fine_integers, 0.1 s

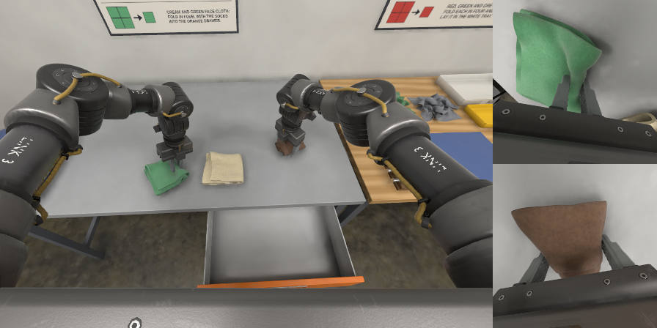R 683 -166 841, 14 -7 -99, -79 -61 -7, 80. L 569 265 843, -15 20 -97, 61 -76 -25, 18. Base. Head 0 54. Camera 123 0 1486, 58 0 -81, 0 -100 0
68279,-16597,84079,-28007,13925,-2459,7989,56896,26492,84279,-27368,-9600,1151,1804,0,0,0,11,9497

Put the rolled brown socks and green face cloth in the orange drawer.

68299,-16591,84057,-28008,13926,-2456,7689,56895,26531,84151,-27390,-9638,1161,924,14,-2,4,21,9490
